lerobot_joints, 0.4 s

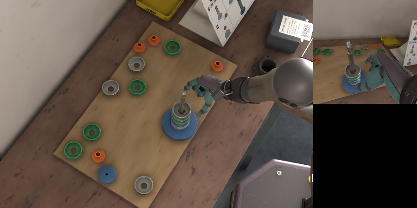R joints -5 46 -29 126 -23 -38 78, 512 -128 151, 38 32 -87, 63 -77 0, 51, tips 15 2 125, 15 92 125, 7 43 73, -10 41 63, -22 40 57. Torso joints 785. Camera 515 514 1500, 7 -41 -91, -98 -20 1
{"j1.pos": -4.9, "j2.pos": 45.9, "j3.pos": -29.1, "j4.pos": 125.5, "j5.pos": -22.7, "j6.pos": -37.6, "j7.pos": 77.8, "grip.pos": 53, "thumb_x.pos": 14.9, "thumb_y.pos": 1.8, "thumb_z.pos": 124.5, "index_x.pos": 14.7, "index_y.pos": 91.7, "index_z.pos": 125.3, "middle_x.pos": 6.6, "middle_y.pos": 43.4, "middle_z.pos": 72.6, "ring_x.pos": -10.1, "ring_y.pos": 41.3, "ring_z.pos": 62.5, "little_x.pos": -22.0, "little_y.pos": 39.9, "little_z.pos": 56.6, "t1.pos": 785.5}

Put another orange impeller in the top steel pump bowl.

{"j1.pos": -4.8, "j2.pos": 45.1, "j3.pos": -29.2, "j4.pos": 125.7, "j5.pos": -23.3, "j6.pos": -37.0, "j7.pos": 77.9, "grip.pos": 42, "thumb_x.pos": 14.9, "thumb_y.pos": 12.9, "thumb_z.pos": 124.5, "index_x.pos": 14.7, "index_y.pos": 79.6, "index_z.pos": 125.3, "middle_x.pos": 6.6, "middle_y.pos": 43.9, "middle_z.pos": 73.6, "ring_x.pos": -10.0, "ring_y.pos": 40.2, "ring_z.pos": 66.3, "little_x.pos": -20.8, "little_y.pos": 38.7, "little_z.pos": 59.2, "t1.pos": 785.5}
